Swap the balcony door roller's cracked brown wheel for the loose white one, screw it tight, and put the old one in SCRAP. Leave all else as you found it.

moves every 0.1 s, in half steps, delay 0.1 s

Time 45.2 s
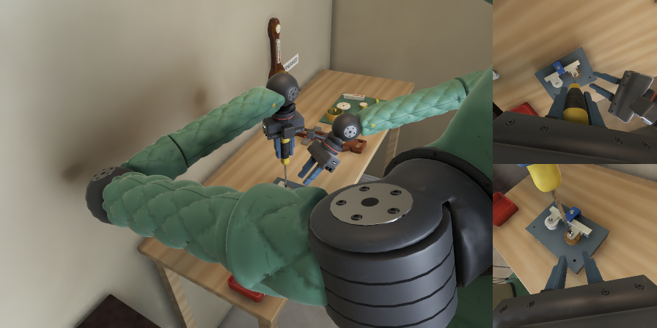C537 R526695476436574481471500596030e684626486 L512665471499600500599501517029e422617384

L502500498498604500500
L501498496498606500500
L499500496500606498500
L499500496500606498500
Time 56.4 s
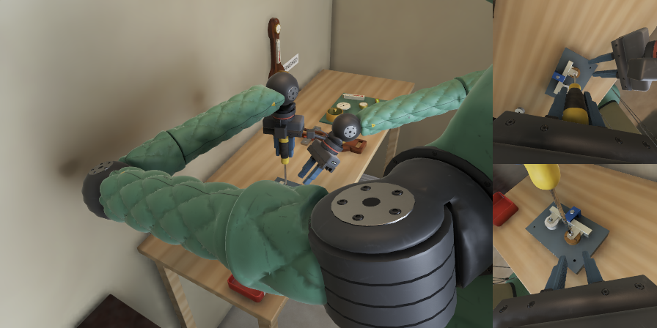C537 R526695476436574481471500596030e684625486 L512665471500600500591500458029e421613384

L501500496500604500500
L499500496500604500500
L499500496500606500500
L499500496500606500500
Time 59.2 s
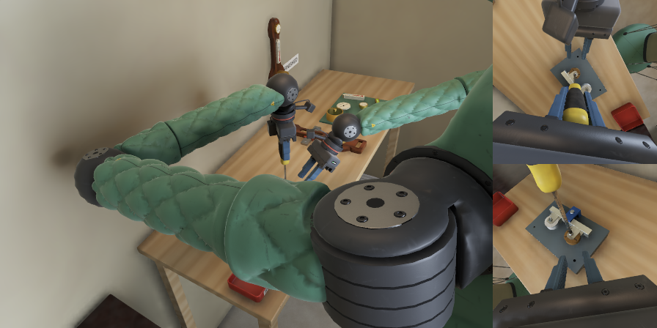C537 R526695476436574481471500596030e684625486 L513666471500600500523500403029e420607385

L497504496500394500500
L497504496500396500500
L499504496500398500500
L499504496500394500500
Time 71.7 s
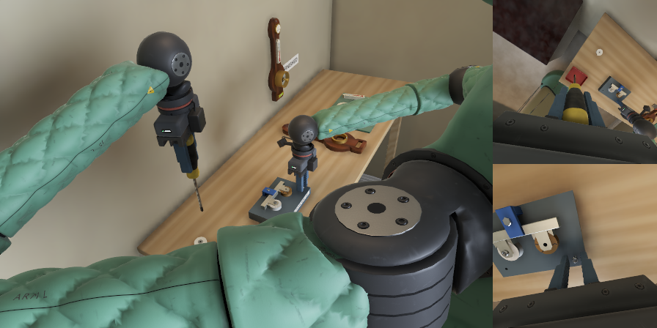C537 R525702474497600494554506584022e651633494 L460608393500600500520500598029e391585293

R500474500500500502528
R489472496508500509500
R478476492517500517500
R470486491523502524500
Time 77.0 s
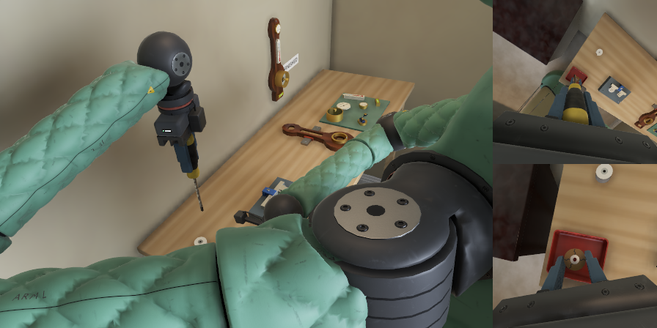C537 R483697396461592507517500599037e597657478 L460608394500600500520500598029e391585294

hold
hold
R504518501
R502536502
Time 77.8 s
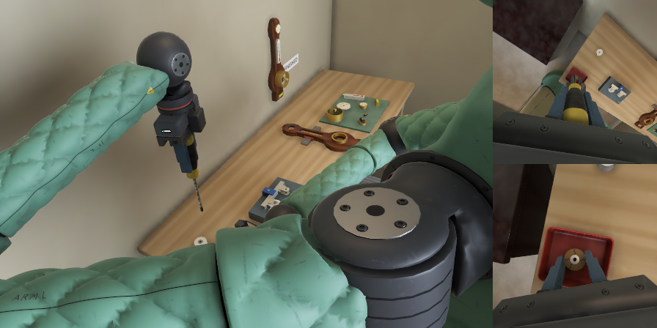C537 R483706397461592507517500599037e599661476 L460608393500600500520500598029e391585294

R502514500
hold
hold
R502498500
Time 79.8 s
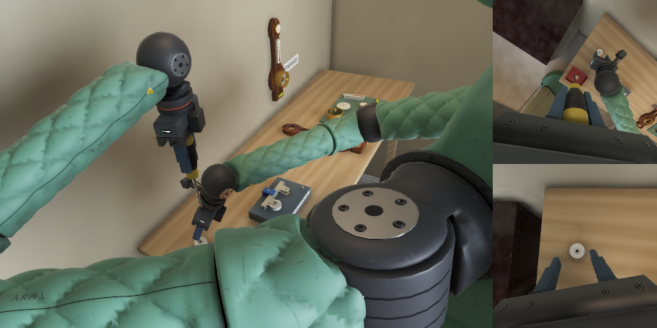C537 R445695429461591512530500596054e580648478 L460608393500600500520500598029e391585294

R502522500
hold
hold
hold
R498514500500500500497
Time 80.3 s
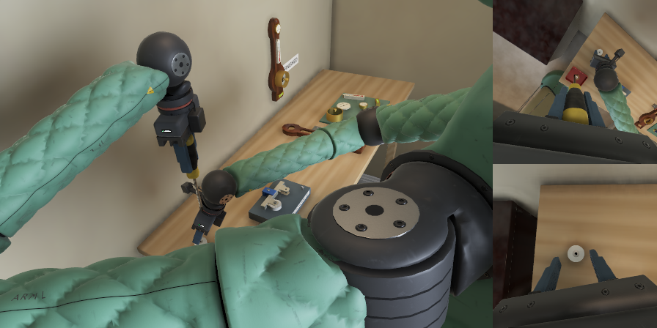C537 R445699429461591512530500595054e581650477 L460608393500600500520500598029e391585294

R494530503500500500497
R494536503
R496534501
R500530500
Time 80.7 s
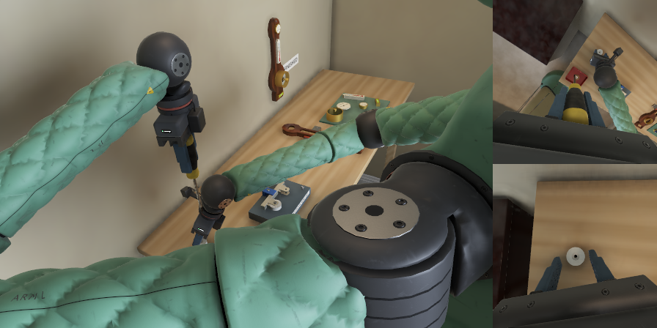C537 R444704430461591512530500595051e580652475 L460608393500600500520500598029e391585294

R502526500
R502516500
hold
hold
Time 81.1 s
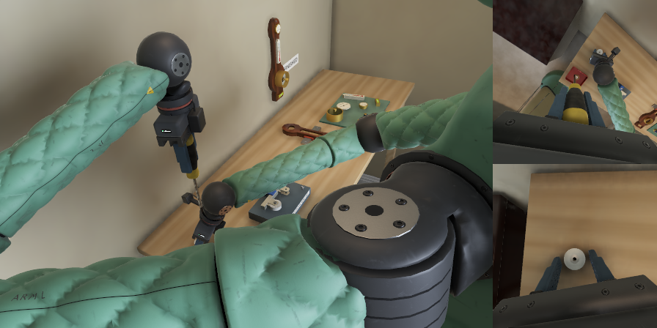C537 R443710430461591512530500595051e580654474 L460608393500600500520500598029e391585294

hold
R502500498500500502460
R502500498500500502460
R504500499500500500460
R504500501500500500463
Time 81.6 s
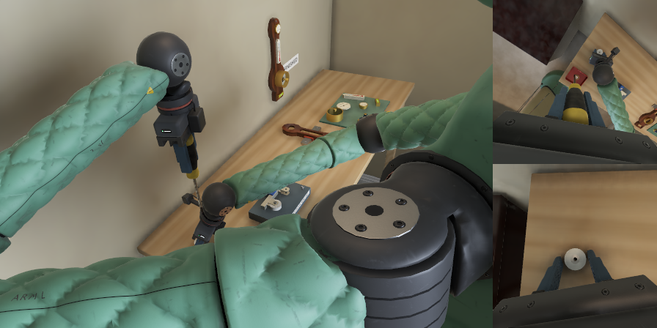C537 R443710430460591512530500595037e581655474 L460608393500600500520500598029e391585294

R502500500
hold
R502490500
R502470500
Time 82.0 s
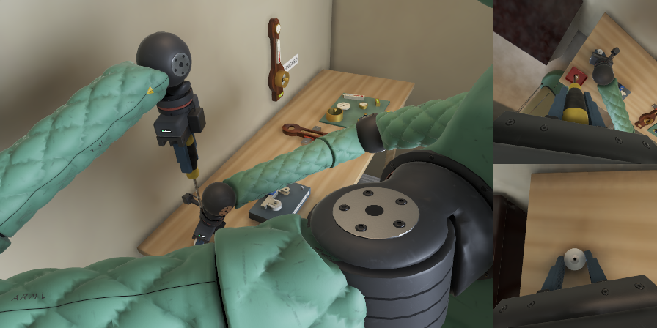C537 R443710430460591512530500595037e581655474 L460608393500600500520500598029e391585294

R504444499
R508422501e487462520
R526418510500502500500
R555436525500506500500
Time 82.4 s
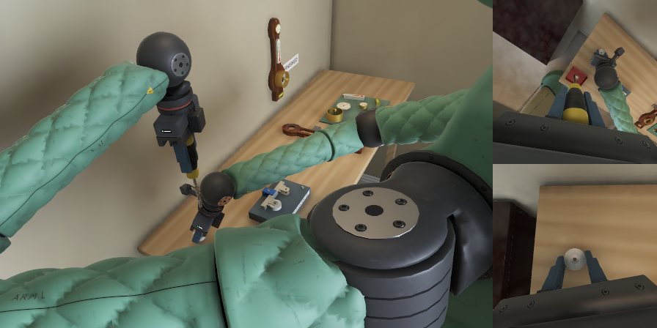C537 R444698430460591513530500595037e580650477 L460608393500600500520500598029e391585294

R580462539500508500500
R593486545500510500500
R599502546500510500500
R597506544500510500500
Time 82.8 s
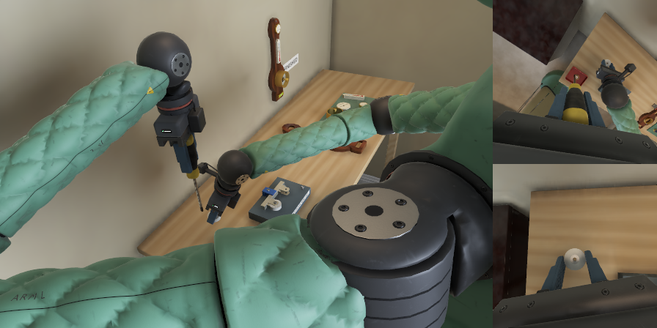C537 R459689438461591515536500593037e594646484 L460608393500600500520500598029e391585294

R599506544500510498500e594490524
R599504544500510498500e593486522
R599504546500510500500e596486518
R601506545500510500500e602486513
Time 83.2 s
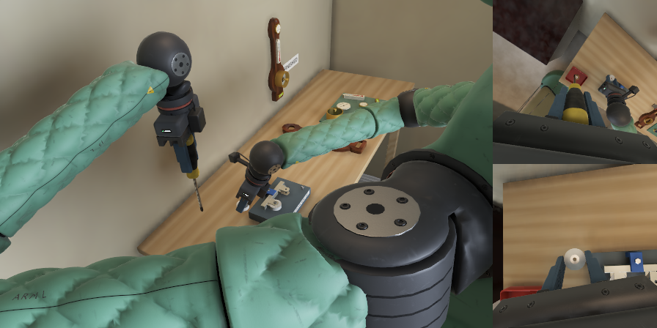C537 R480689447462591518542500591037e615645489 L460608393500600500520500598029e391585294

R599504546500510500500e601484509
R597504546500510500500e598482505
R599506546500510500500e600478501
R595504544500510500500e597474497
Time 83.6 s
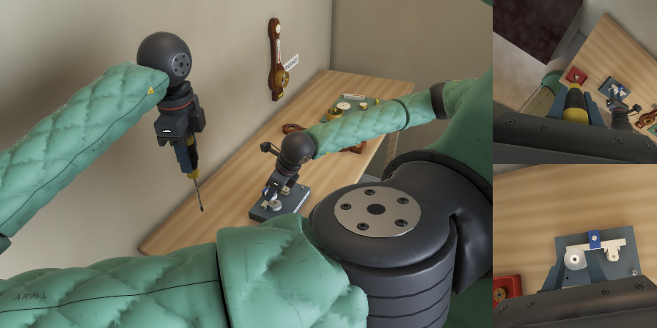C537 R501690458463591520549500587037e639642491 L460608393500600500520500598029e391585293

R580516539500508500500e580482492
R553538527500506500500e551498489
R525548518e523506492
R508544509
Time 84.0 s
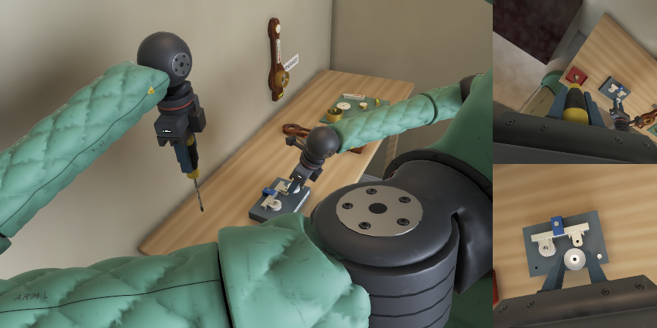C537 R518694466465591523555500584037e658639490 L461608393500600500520500598029e391585293

R500530502
hold
hold
R502500500
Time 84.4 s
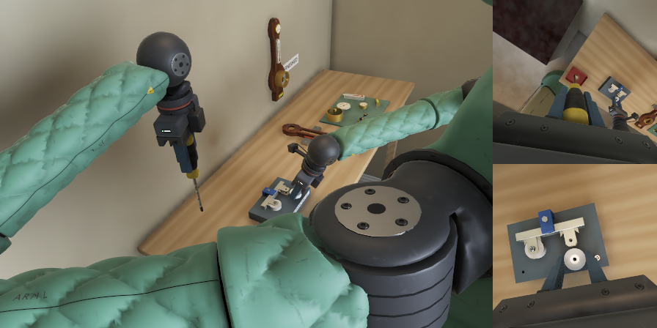C537 R519701467465591523555500584037e659641488 L460608393500600500520500598029e391585293

R502502500
hold
hold
R500500498
hold
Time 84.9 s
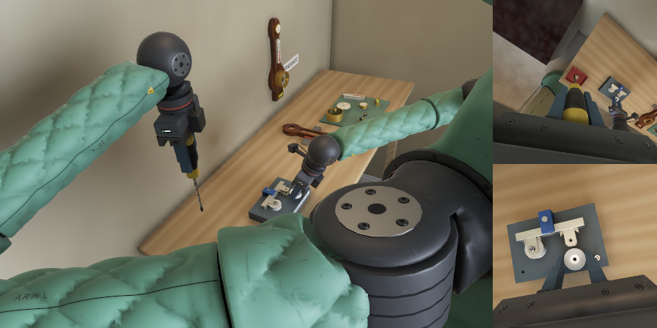C537 R519701467465591523555500584037e659641488 L460608393500600500520500598029e391585293

hold
hold
R502508500
R500514502
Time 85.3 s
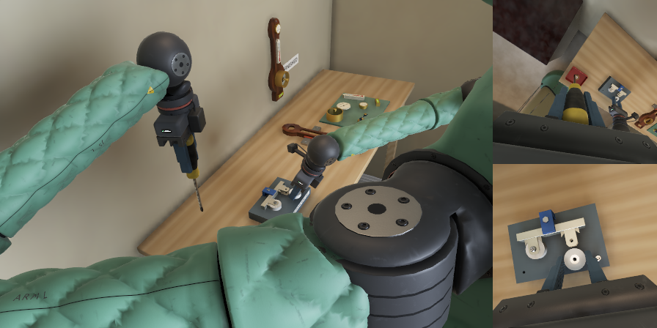C537 R518701467465591523555500584037e659641488 L460608393500600500520500598029e391585293

R495510505
R489504508
R482504513
R478502516
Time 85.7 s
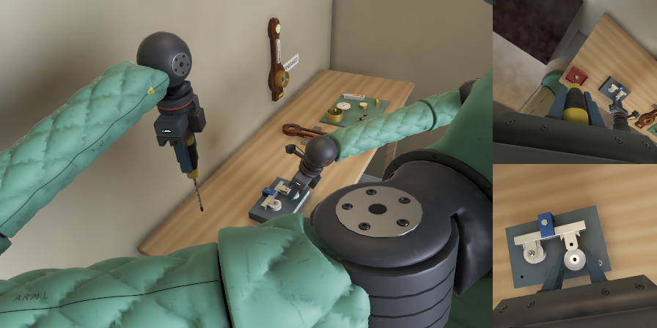C537 R516702469465591523555500584037e657642488 L460608393500600500520500598029e391585293

R476502516
R482502513
R491502506
R498502500
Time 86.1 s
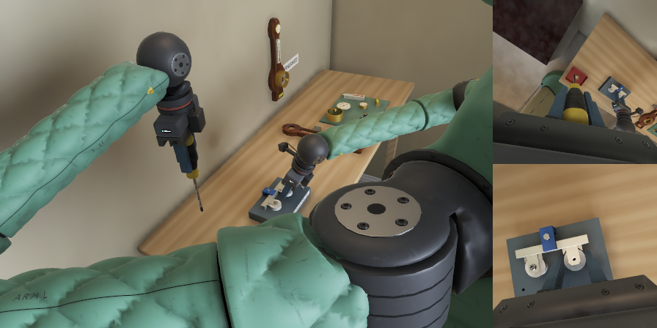C537 R512702472465591523555500584037e653642489 L460608393500600500520500598029e391585293

hold
hold
R502502500500500500511
hold
hold
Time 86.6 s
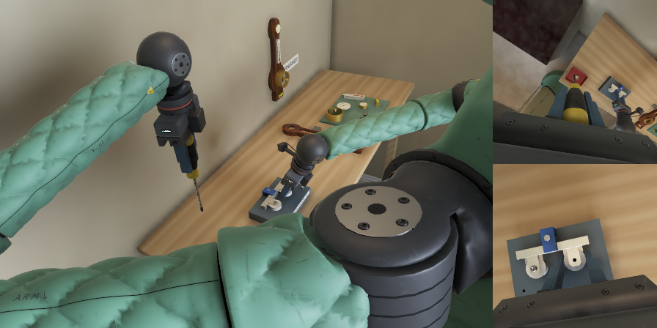C537 R511703472465591523555500584039e653642489 L460608393500600500520500598029e391585293

hold
R504498499
R506484497
R508472497500500498476
R520472501494500489500
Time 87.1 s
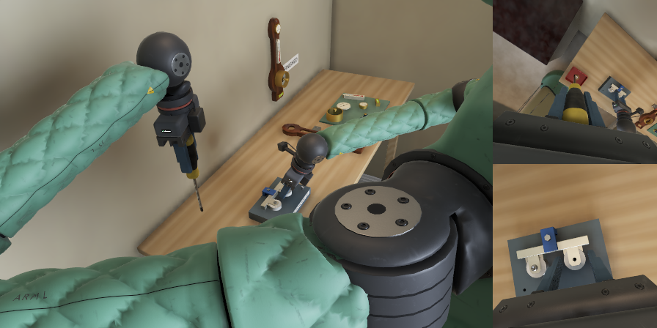C537 R512701472465591523555500584048e653642489 L460608393500600500520500598029e391585293

R533480504486500480500e489466518
R538490508481500473500
R542500507480500469500
R542502507480500469500
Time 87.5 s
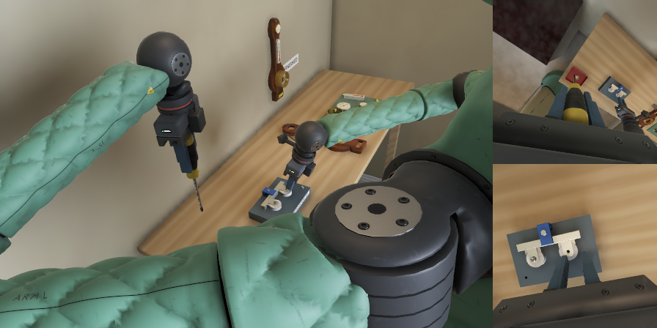C537 R517696473478596515555500583024e652636492 L460608393500600500520500598029e391585293

R538504506481500473500
R527510505486500480500
R519518503492500487500
R510520500
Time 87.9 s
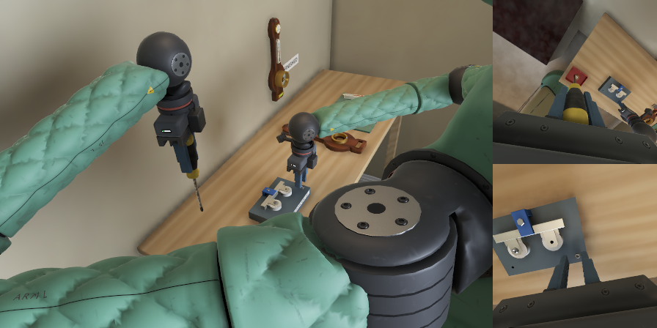C537 R525698474497600502555500584024e650633494 L460608393500600500520500598029e391585293

R506522499500500498500
R502518500
R502514500
R502508500
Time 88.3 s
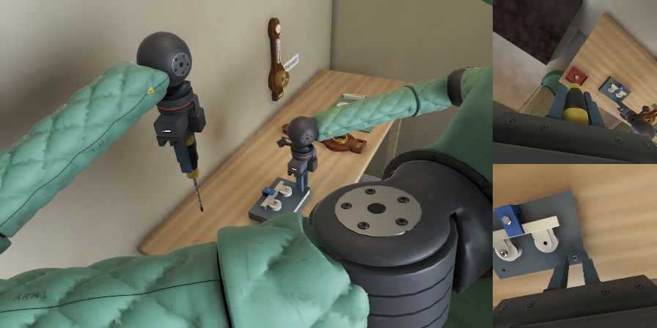C537 R526702474500600500555500584024e650634493 L460608393500600500520500598029e391585293

hold
hold
R502500500500500500476
hold
hold
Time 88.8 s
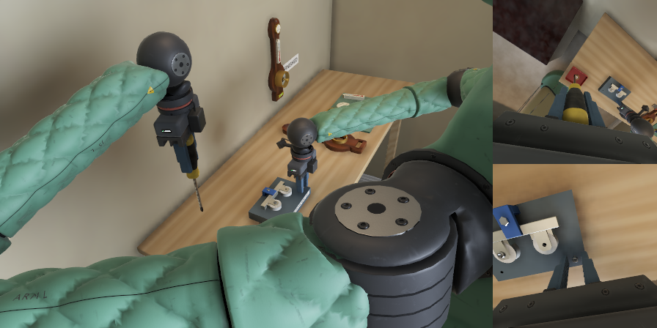C537 R525703474500600500555500584024e650635493 L460608393500600500520500598029e391585293

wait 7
R504500499
hold
hold
hold
R504486499
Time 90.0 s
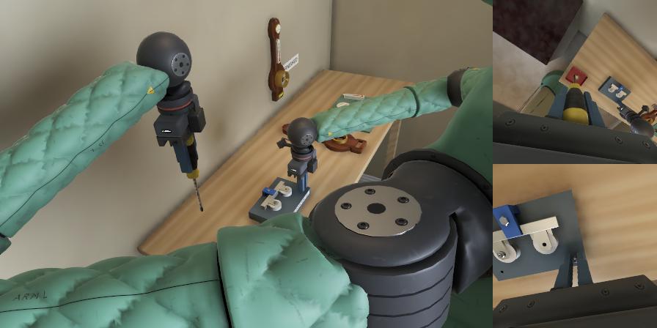C537 R526702474500600500555500584010e650635493 L460608393500600500520500598029e391585293

R504472499
R502468500
R500472498
R491472495
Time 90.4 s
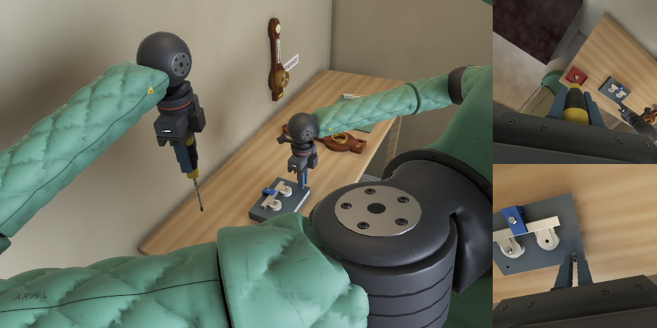C537 R526697474500600500555500583010e650633494 L460608393500600500520500598029e391585293

R477470494
R454480490
R439494486e428504506
R451508488
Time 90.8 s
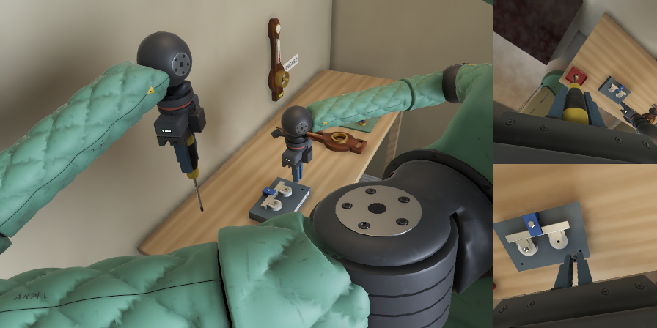C537 R520692473500600500555500584010e644632495 L460608393500600500520500598029e391585293

R470514493
hold
R500504498
hold
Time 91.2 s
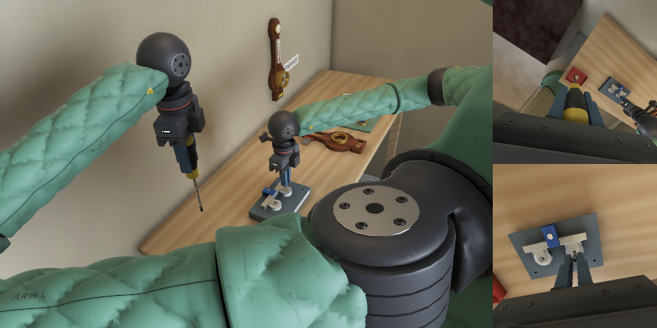C537 R512693472500600500555500583010e636633496 L460608393500600500520500598029e391585293

hold
R502502500
R502504500
R504506499
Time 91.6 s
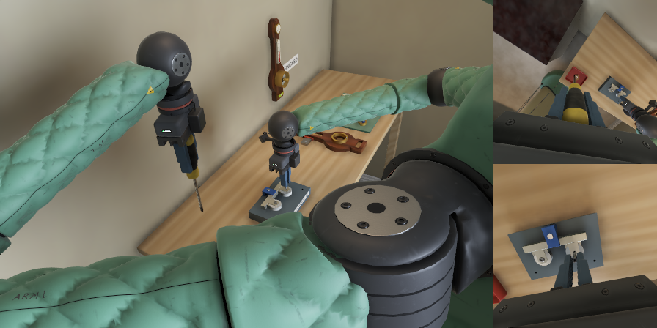C537 R512694472500600500555500584010e636634496 L460608393500600500520500598029e391585293

R504508499
R504510501
R502512500
R502510500
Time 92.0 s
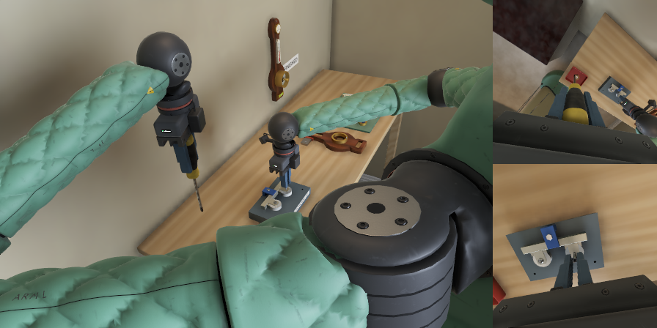C537 R512695472500600500555500584010e636634495 L460608393500600500520500598029e391585293

hold
hold
hold
R502506500500500498500
R502512500499500496500
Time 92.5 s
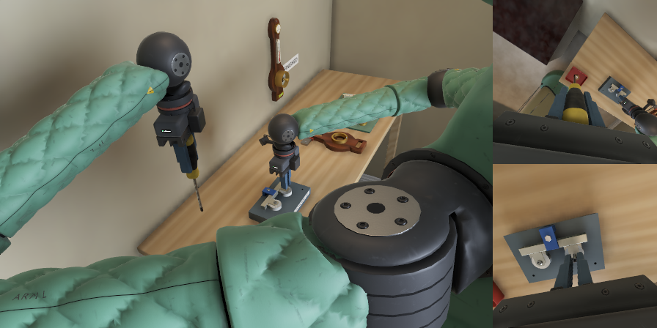C537 R512696472500600500555500584010e636635495 L460608393500600500520500598029e391585293

R502516500499500496500
R502514500497500496514
R502508498
hold
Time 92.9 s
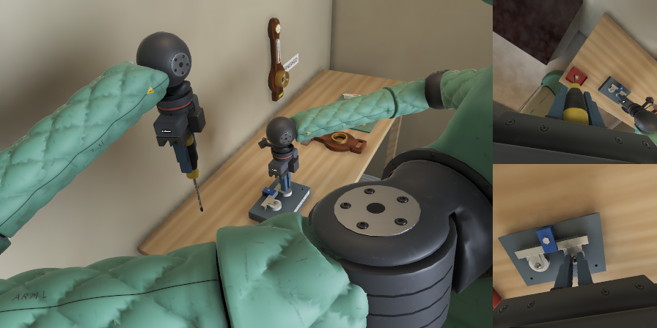C537 R512699472503600499555499584010e634636495 L460608393500600500520500598029e391585293

hold
R504498499 L506502501
R502488500 L515510516
R502478502500498500506 L524518532
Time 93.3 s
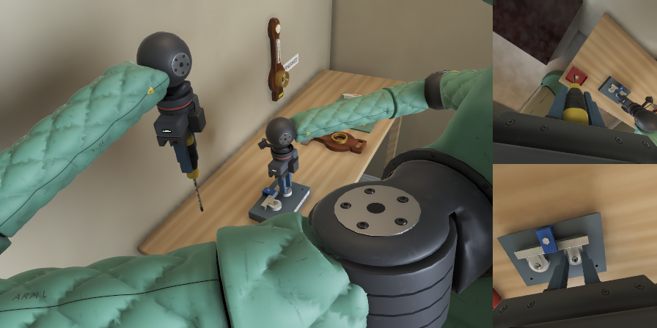C537 R512699472503600499555499584024e634636495 L461608394500600500520500598029e391585293

R507476503501492506500 L538532554e499514585
R513480504502486514500 L549542571e499524602
R517490505504476524500 L558546577e505532613
R519502505503470530500 L558548579
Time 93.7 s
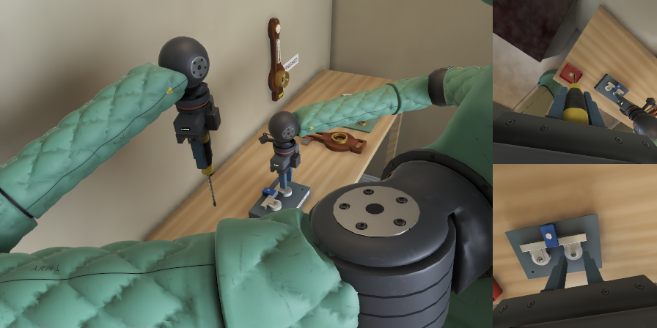C537 R513694472499600500550501587030e638633495 L468615405500600499520501598029e391588310

R523506506504466532500 L559550581
R521504506504466534500 L556548579
R521502504504464534500 L556548579
R521504504504464534500 L556550579
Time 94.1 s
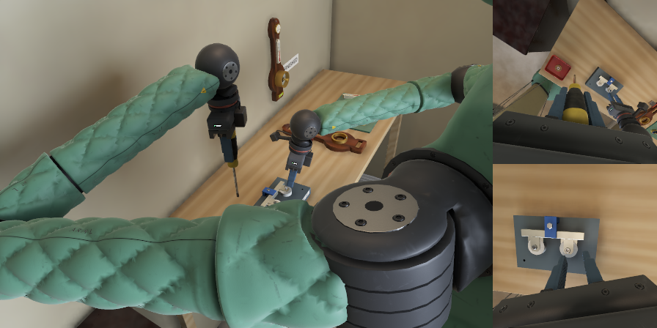C537 R517695474476597499526507596030e655633493 L480626423500600499520501598029e395596334

R521504504504466534500 L554548580
R523506504504466534500e570486484 L557550581e539526597
R523502502504466534500 L554548580
R521502502504468532500 L554550580
